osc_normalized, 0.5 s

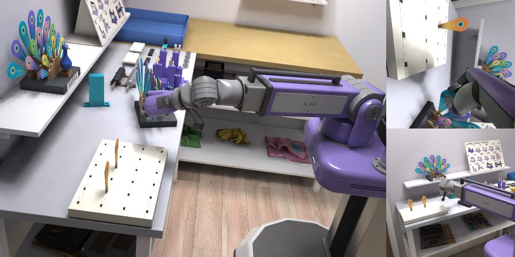R 673 113 75, 24 -71 -66, 94 35 -4, 0, tips 14 41 121, 24 54 121, 5 53 123, -8 28 65, -16 31 56. Base. Camera 535 1206 698, 1 -86 -51, -99 -7 11

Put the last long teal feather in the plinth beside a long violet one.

[0.027, -0.054, -0.032, 0.000, 0.000, 0.000, 1.00, 0.000, 0.000, 0.000, 0.000, 0.000, 0.000, 0.000, 0.000, 0.000, 0.000, 0.000, 0.000, 0.000, 0.000, 0.000, 0.000, 0.000, 0.000]
